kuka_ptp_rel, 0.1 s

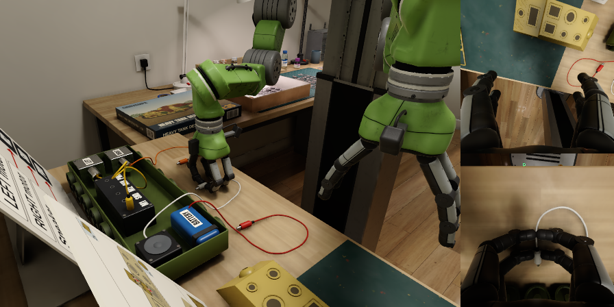R joints -30 -8 27 82 45 -127 -21, 403 -10 -4, 0 0 -100, -11 99 0, 0, tips 18 -8 130, 18 6 130, -18 12 129, -18 -12 130. L joints 33 -40 91 63 63 -152 138, 364 383 168, 0 0 -100, 31 -95 0, 126, tips 18 74 147, 18 -74 147, -18 -74 147, -18 74 147. Torso joints 768. Base. Camera 721 554 420, -49 -74 -46, -83 55 0

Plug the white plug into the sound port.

; hold
